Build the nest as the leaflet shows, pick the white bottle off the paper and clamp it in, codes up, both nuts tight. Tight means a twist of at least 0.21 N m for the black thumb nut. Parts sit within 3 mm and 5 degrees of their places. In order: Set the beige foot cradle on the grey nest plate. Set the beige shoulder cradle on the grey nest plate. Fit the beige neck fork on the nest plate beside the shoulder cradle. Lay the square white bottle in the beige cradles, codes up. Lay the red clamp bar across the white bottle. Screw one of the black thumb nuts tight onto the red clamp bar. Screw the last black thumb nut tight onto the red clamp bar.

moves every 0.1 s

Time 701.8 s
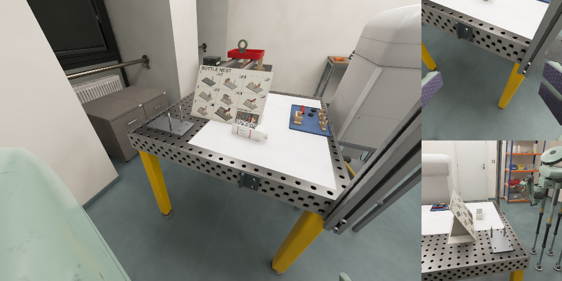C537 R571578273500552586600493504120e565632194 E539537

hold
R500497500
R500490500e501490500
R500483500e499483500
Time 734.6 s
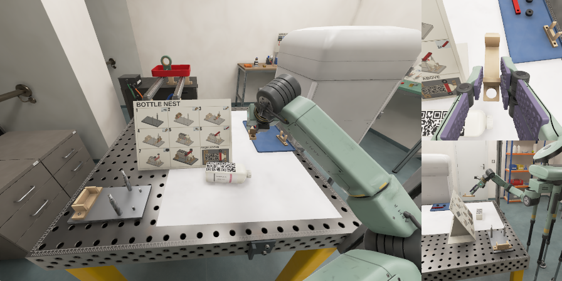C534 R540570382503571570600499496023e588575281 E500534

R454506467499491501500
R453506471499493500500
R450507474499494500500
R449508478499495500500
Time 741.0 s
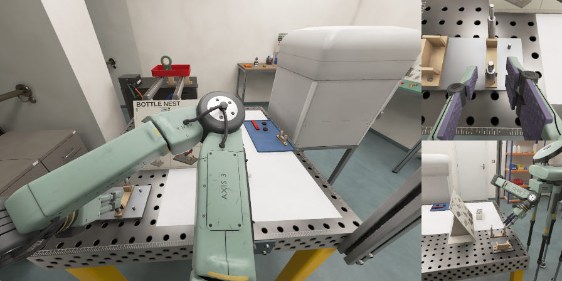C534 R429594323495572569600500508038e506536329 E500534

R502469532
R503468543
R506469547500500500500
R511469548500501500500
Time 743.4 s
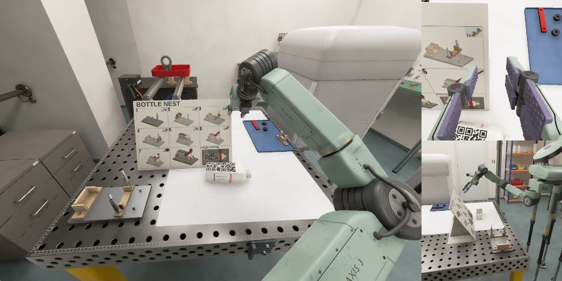C534 R530562400495575566600500509038e578564298 E500534

R553507521500498500500
R554509520500498500500
R553511520500498500500
R551514519500498500500
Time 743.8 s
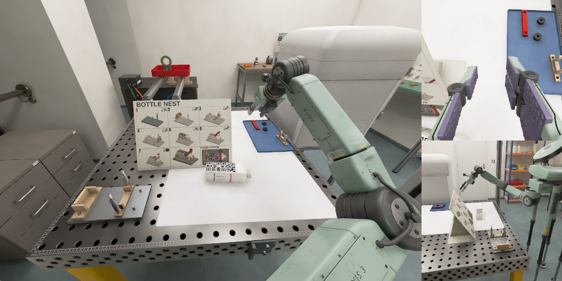C534 R550565408492575566599500512038e580568296 E500534

R552517519500498499500
R551520518500498499500
R549524517
R548528516500499500500
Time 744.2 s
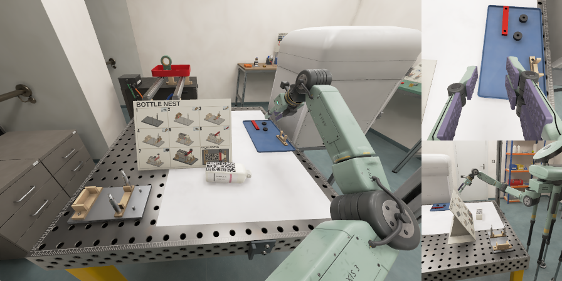C534 R574575416490575565599500515038e580572297 E500534

R546530516
R545533515
R542534514500500499500
R541535513500500499500
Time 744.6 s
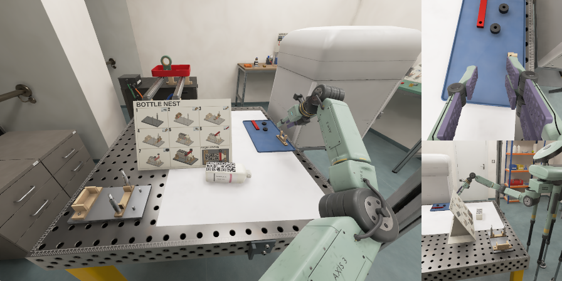C534 R590587421489576564599501516038e577576301 E500534

R535532512
R527525509
R516514505
R506505503500500499500
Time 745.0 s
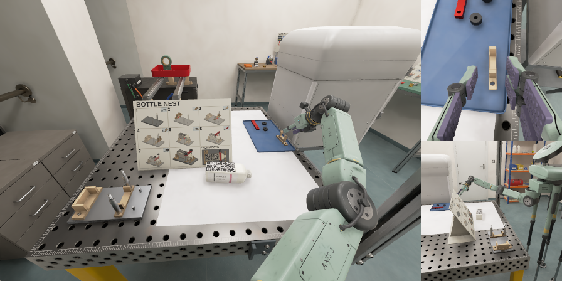C534 R603598425489576564599500517038e573577307 E500534

hold
hold
R500500500
R500505502500500500489
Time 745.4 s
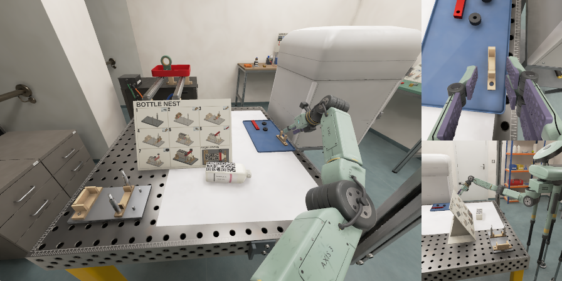C534 R603598425489576564599500517038e573577307 E500534

R499515506
R498523509
R497527510
R498524509
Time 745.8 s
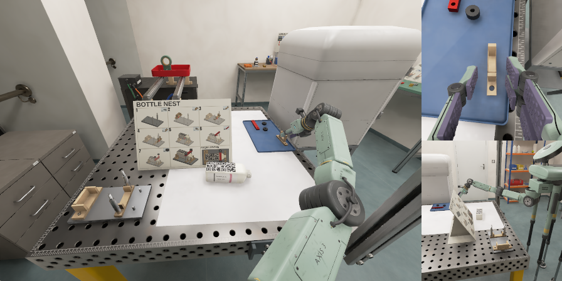C534 R602608429489576564599500517036e571580309 E500534

R499519507
R500511504
R500505502
hold
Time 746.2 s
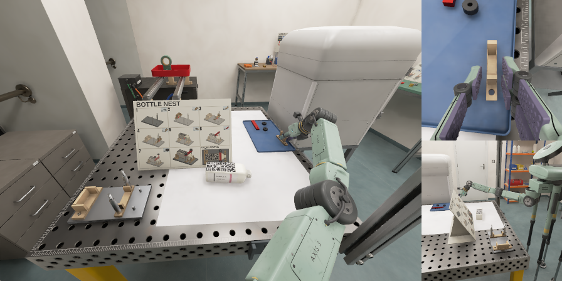C534 R602612431489576564599500517027e570582311 E500534

hold
hold
R500500499500500500480
hold
R500500500
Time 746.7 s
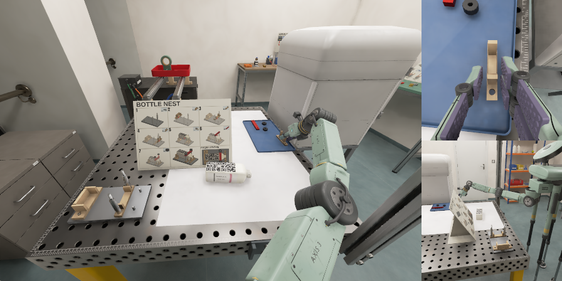C534 R602612431489576564599500517024e570582311 E500534

hold
hold
hold
hold
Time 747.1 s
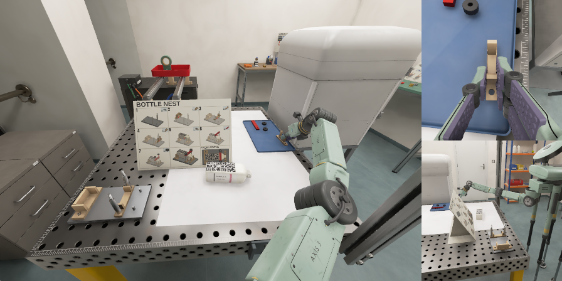C534 R602612431489576564599500517011e570582311 E500534

hold
R500495500
R500486500
R499479499
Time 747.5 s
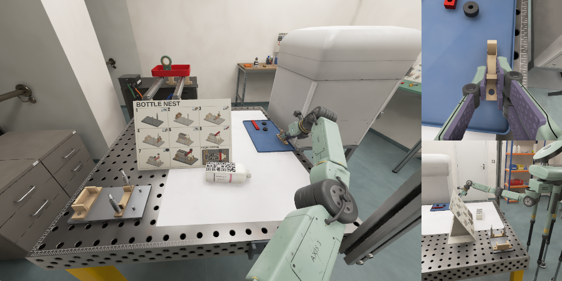C534 R602609431489576564599500517011e569581311 E500534

R497476499
R490474496
R480471492500501500500e512502485
R471467487500502500500e517503478
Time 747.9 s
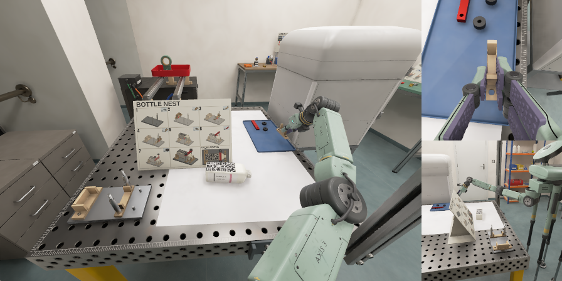C534 R597599429490576565599499516011e572578309 E500534

R464466485500502501500
R461467482500502501500
R459469480500503501500
R459472477500505501500
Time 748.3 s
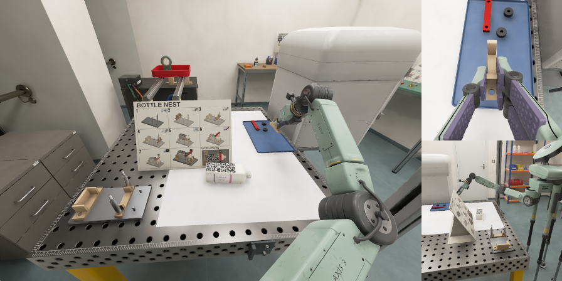C534 R584587422492575565599499513011e578578300 E500534

R458475475499506501500
R457479471499508501500
R457484468499509501500
R459489466499510500500
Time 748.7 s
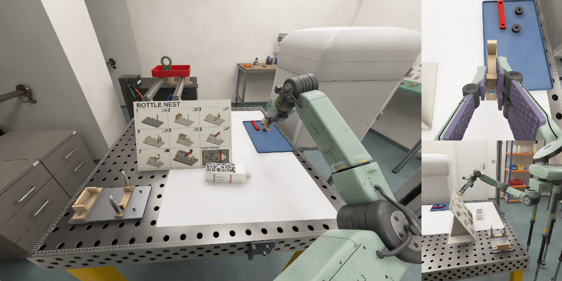C534 R564576409500575566600500500011e583575292 E500534

R459491465499511500500
R458493464499511501500
R457495464499509501500e500491497
R457498466499507501500
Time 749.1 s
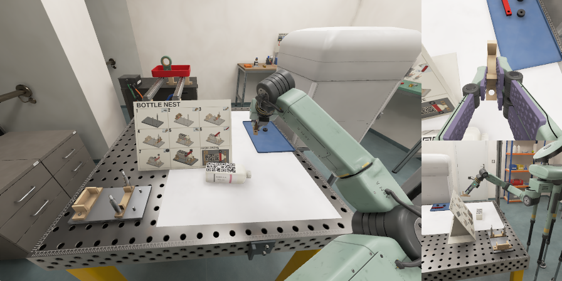C534 R546572394510575565599500485011e584570288 E500534

R455501468499506501500
R453503469
R452505471499501500500
R453508473499499500500
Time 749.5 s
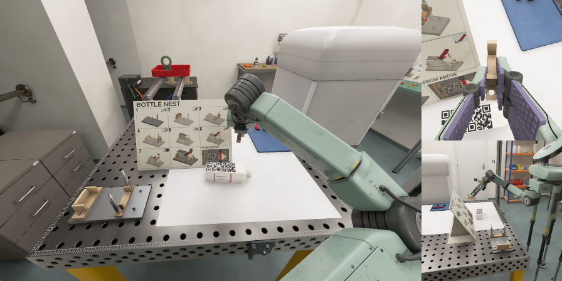C534 R530573382514575565598500479011e583566290 E500534

R452511475499497500500
R450513475499495500500
R450513477499495501500
R450514477499494501500e487482514
